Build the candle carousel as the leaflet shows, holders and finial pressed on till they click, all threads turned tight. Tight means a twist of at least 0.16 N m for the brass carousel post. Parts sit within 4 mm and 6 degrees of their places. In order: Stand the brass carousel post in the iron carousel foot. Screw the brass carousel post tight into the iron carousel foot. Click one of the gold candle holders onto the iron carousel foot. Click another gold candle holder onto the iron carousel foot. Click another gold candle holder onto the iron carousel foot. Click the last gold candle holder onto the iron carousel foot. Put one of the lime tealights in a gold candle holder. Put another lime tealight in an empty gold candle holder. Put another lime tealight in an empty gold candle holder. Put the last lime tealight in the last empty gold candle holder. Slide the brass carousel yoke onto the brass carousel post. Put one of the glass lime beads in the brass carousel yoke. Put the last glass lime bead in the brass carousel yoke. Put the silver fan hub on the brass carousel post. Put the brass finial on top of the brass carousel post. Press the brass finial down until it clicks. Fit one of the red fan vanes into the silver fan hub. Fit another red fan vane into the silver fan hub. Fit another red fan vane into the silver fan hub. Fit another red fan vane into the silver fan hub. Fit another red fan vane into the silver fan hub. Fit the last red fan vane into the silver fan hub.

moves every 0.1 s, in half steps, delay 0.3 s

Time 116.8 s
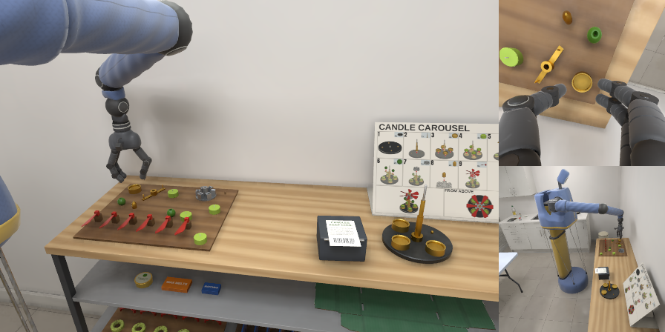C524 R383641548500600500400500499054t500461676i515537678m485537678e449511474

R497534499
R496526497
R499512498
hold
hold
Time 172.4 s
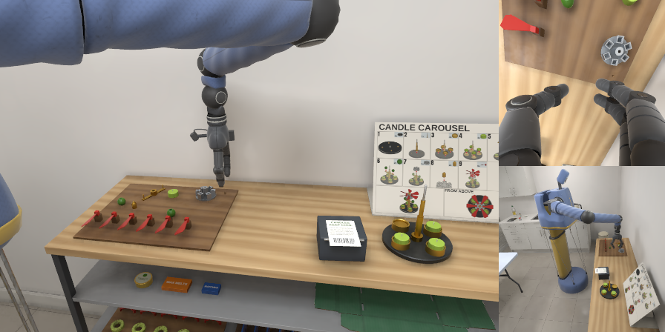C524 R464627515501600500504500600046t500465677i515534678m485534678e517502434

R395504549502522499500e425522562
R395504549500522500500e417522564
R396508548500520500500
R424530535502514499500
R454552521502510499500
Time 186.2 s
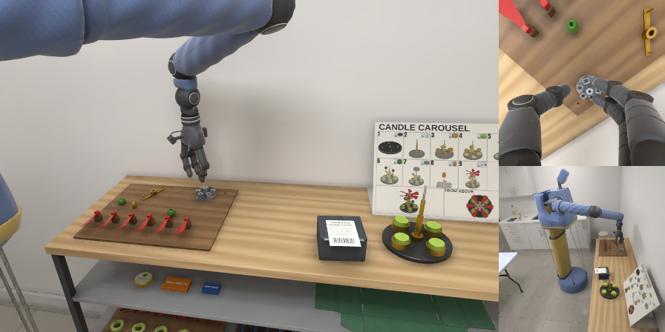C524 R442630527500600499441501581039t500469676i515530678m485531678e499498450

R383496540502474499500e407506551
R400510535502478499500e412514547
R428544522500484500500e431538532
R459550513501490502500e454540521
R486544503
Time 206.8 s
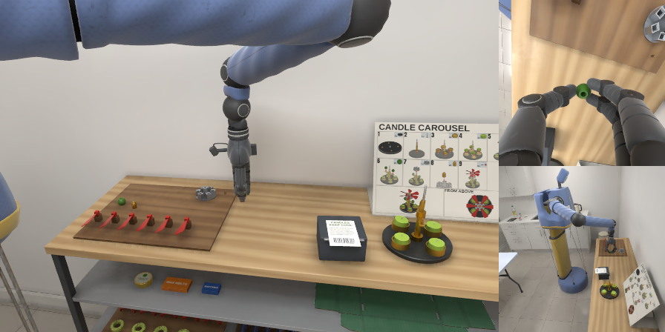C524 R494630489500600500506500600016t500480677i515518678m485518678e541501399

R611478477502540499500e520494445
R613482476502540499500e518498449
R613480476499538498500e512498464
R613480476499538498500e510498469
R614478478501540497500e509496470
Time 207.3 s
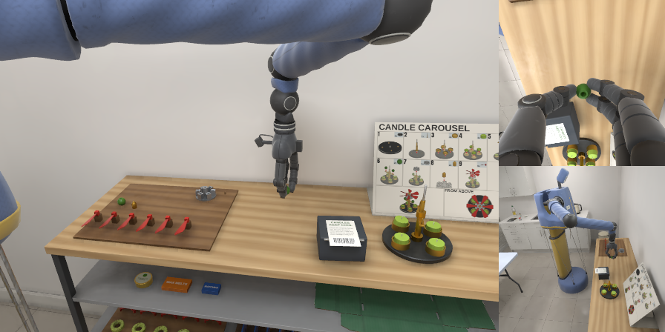C524 R526625483500600500542500591016t500480677i515518678m485518678e547498383

R611478477500540500500e506502478
R611476477500538500500e504502486
R610482476501538497500e503502494
R611478477501538497500
R613478476501540497500
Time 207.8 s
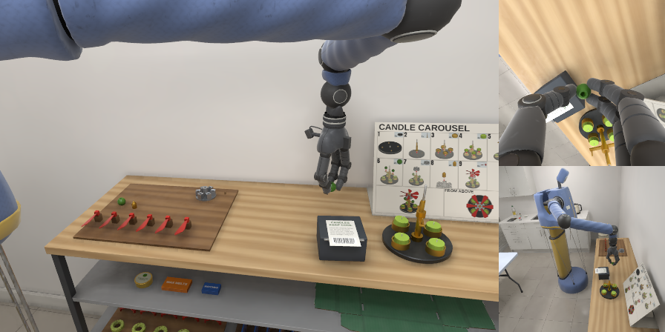C524 R558620477499600500573501569016t500480677i515518678m485518678e550497375

R613480476499540498500
R613478476499538498500
R605484479501538497500e492508539
R605492479500538496500e483510553
R580508483500528496500
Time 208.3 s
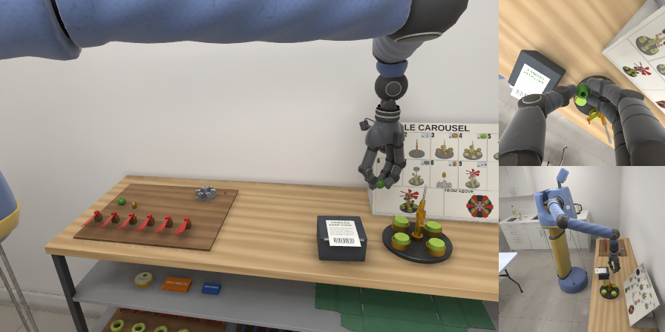C524 R590616471499600500593501537016t500480677i515518678m485518678e549498376

R542530493501514497500
R513540495501506497500
R499532498
R496518497
R495506498
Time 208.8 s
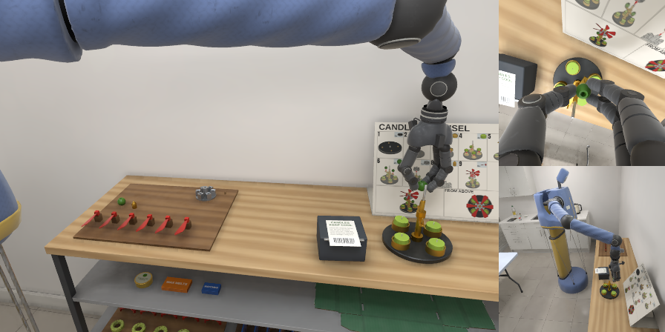C524 R611620467499600500599501513016t500480677i515518678m485518678e546502384

hold
hold
hold
hold
R495496498
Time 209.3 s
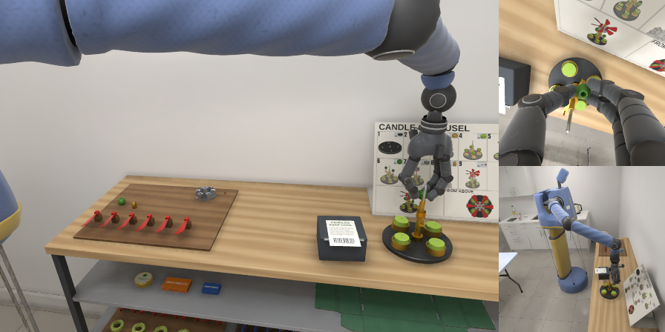C524 R612624467500600500599500513016t500480677i515518678m485518678e546504384

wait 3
R495504498e493524524
R495512498e492528527
R496516497e491524530
R497514499
R495516498
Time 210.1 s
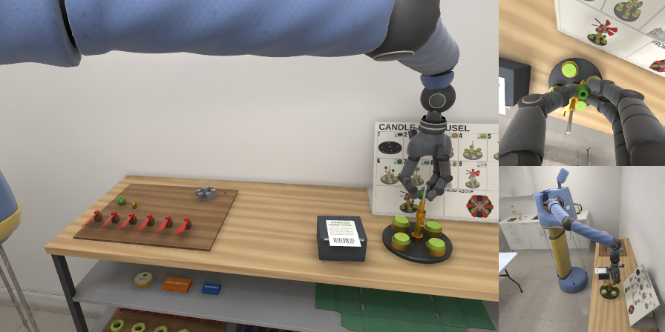C524 R611625467500600500599500513016t500480677i515518678m485518678e546506385

R496514497
R496508497
hold
hold
hold
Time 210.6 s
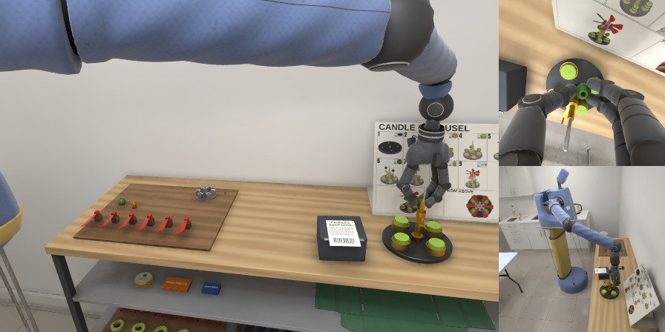C524 R612630467500600500599500513016t500480677i515518678m485518678e545508386

Rt500506498i500496499m500495499
Rt500499500i500499500m500499500
Rt500499500i500501500m500501500
Rt500498500i500503500m500503500
Rt500497500i500504500m500504500
Rt500492500i500509500m500508500
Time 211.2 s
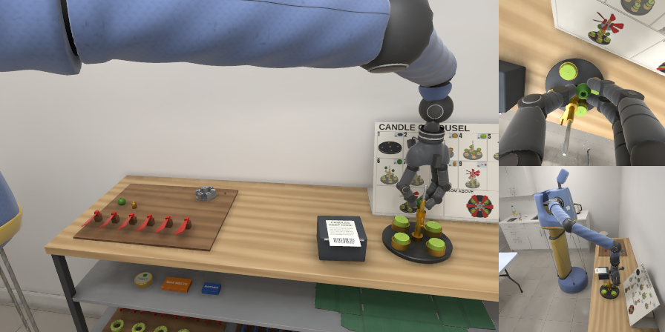C524 R612630468500600500599500513018t500479677i515519678m485519678e545508386

Rt500490500i500510500m500510500
Rm500507500
Rt500497500
hold
R495488498
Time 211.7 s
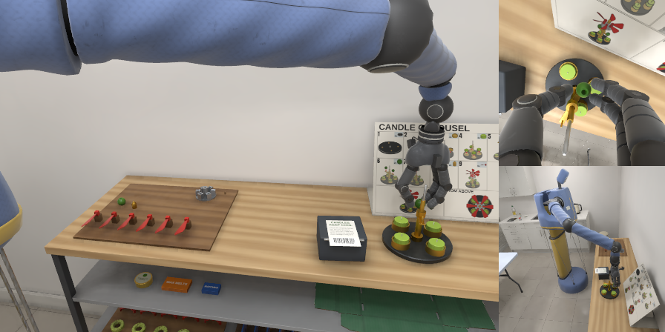C524 R612630467500600500599500513036t500470677i515528678m485529679e545508386

R495474498
R496448497
R496420497
R473416501498496501500
R434436514498490501500e505468488
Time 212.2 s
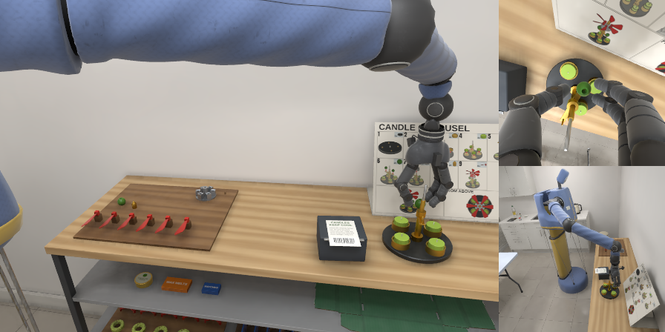C524 R611627468500600500599500513040t500468677i515531678m485530679e546506384

R405462523498486501500e506462485
R387488526498482501500e502476495
R382502527498482501500e499496498
R381508529501482502500
R379514528499480503500
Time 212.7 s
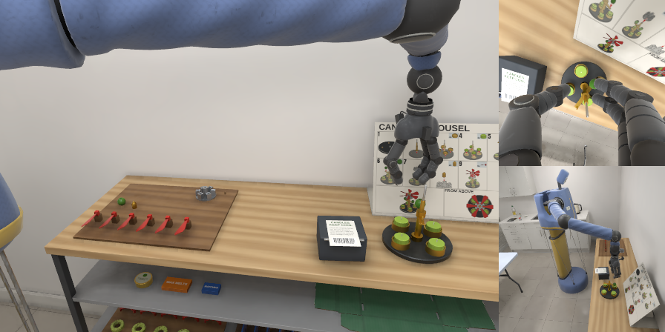C524 R597612471501600500598499521040t500468677i515531678m485530679e549495376

R380506527499480503500
R379506528501482502500e496502521
R380508527501482502500e495500528
R380506527499480503500e490504535
R381506529499480503500
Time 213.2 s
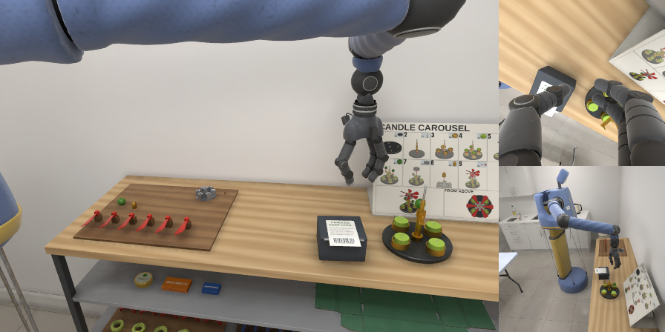C524 R565614479501600500593499538040t500468677i515531678m485530679e549495376

R380506530501482502500
R380510527500482500500e485514547
R380506527500482500500e482506554
R381504529499480503500e479508553
R380506527499480503500e476510557
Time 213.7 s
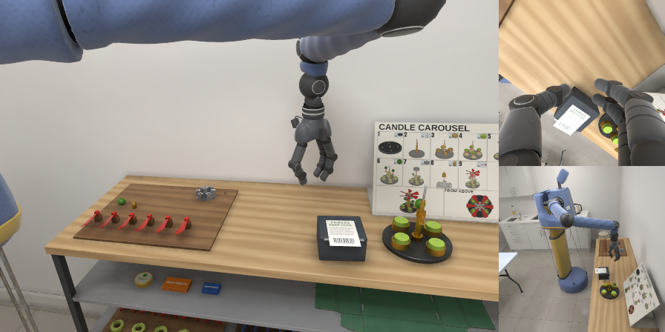C524 R533617486501600500584499554040t500468677i515531678m485530679e546497386

R382510527500482500500
R383506528500482500500
R382506527501482502500e469514563
R382506527501482502500e463510569
R382506527500480500500e457514574
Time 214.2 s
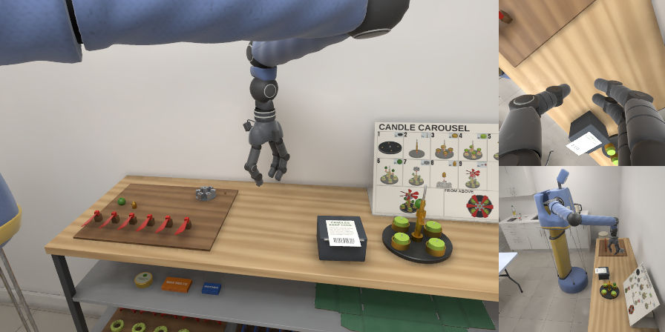C524 R500620494501600500573499568040t500468677i515531678m485530679e539499402

R381506529500480500500e455514571
R380510527498482501500e450520571
R381504529501482502500e445514574
R380508527500482500500e443514570
R380508527500480500500e439514571
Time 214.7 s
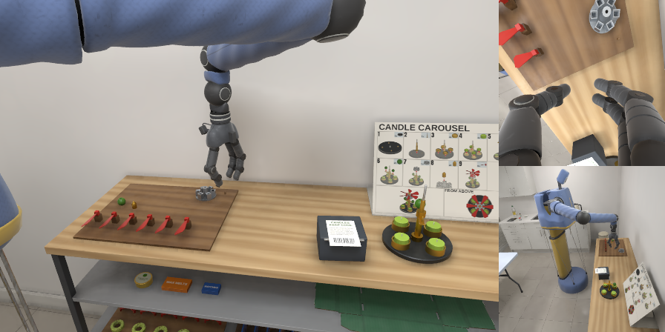C524 R468622502501600500560500580040t500468677i515531678m485530679e527501422

R382506527500480500500e432512572
R380506527500482500500e429516569
R380506527501482502500e427514566
R380508527501482502500
R382508527500482500500
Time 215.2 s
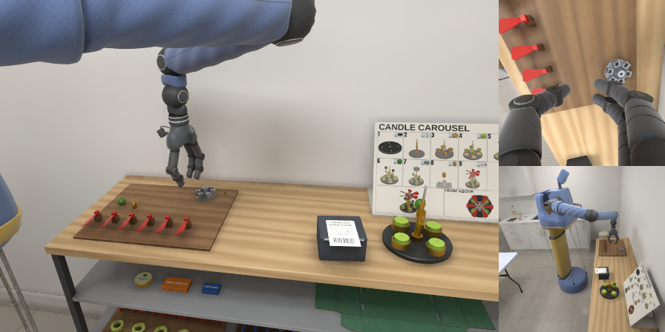C524 R436625509500600500544500590040t500468677i515531678m485530679e508504443

R385508527502482499500
R380508527502480499500e408510558
R380508527500480500500e401506557
R380508527500482500500e402510550
R401522523503484501500e417524537
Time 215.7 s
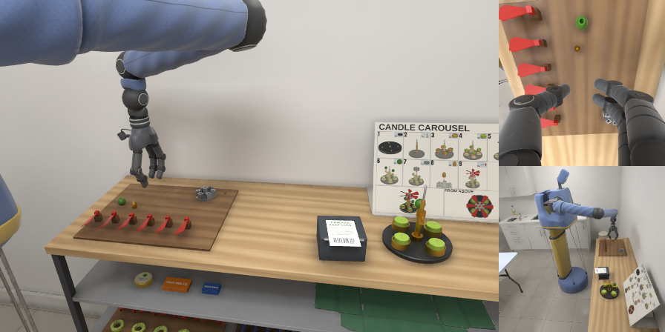C524 R404628517500600500528500596040t500468677i515531678m485530679e484508460

R433546515503490501500e439534522
R463556507501494502500
R488544502
R499526498
R501510497502500499500
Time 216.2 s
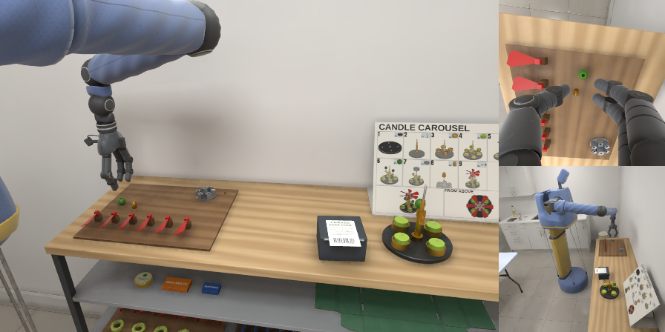C524 R379636523500600499514501599040t500468677i515531678m485530679e464514469

hold
hold
hold
hold
R501498502
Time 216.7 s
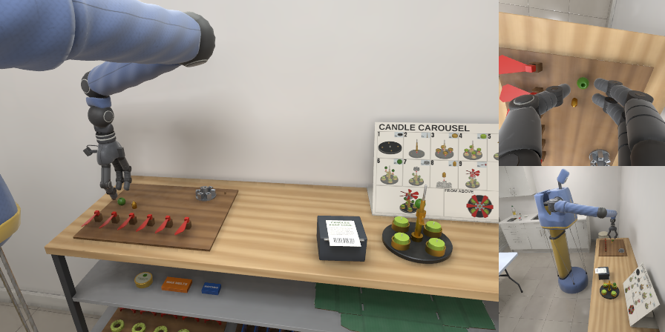C524 R378641523500600500513500599040t500468677i515531678m485530679e463516469

hold
hold
hold
R499512498
R499526498
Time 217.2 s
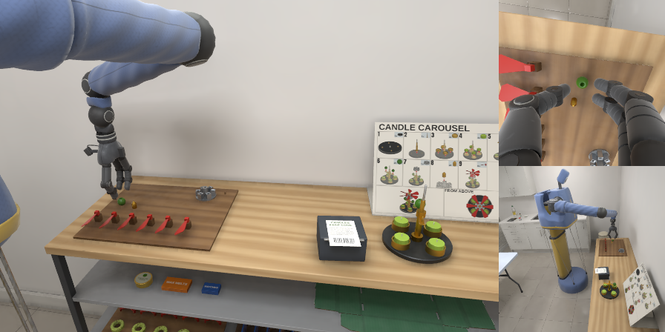C524 R379641524500600500513500599040t500468677i515531678m485530679e463516469

R496536497
R496540497
R499536498
R499524498
R499512498e497506499
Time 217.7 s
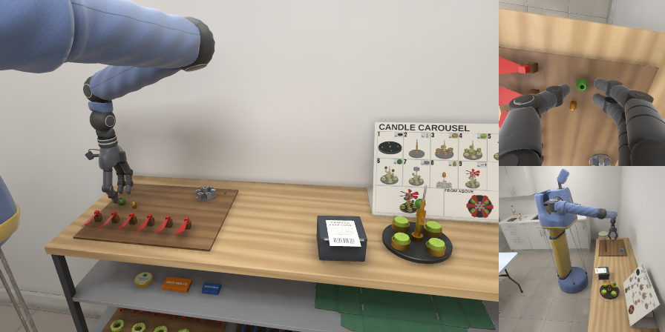C524 R379647523500600500513500599040t500468677i515531678m485530679e462521468

Re498500501
hold
Rt500500499
Rt500505500i500495500m500495500
Rm500494500
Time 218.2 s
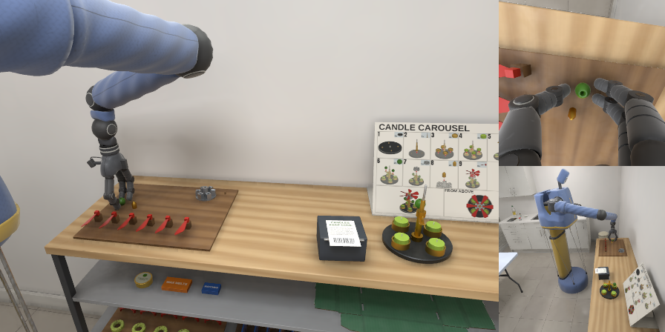C524 R379652523500600500513500599040t500468677i515531678m485530678e461523468

Rt500505500i500495500
Rt500506500i500494500m500494500
Ri500495500m500494500
Rt500506500i500495500m500494500
Rt500506500i500494500m500494500
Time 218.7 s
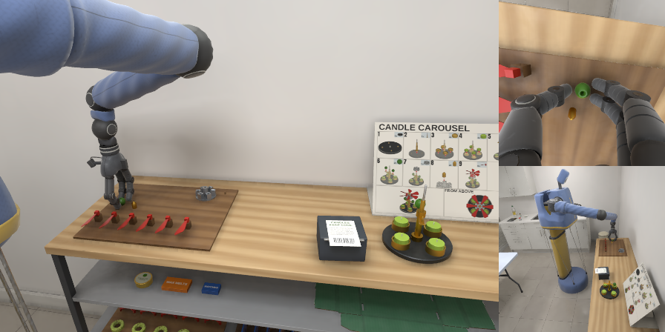C524 R379652523500600500513500599032t500471677i515526678m485525678e461523468

Rt500506500i500495500m500494500
R497504499t500506500i500494500m500494500
Rt500503499i500498499m500498499
Rt500507497i500496498m500496498
Rt500511496i500493497m500493497
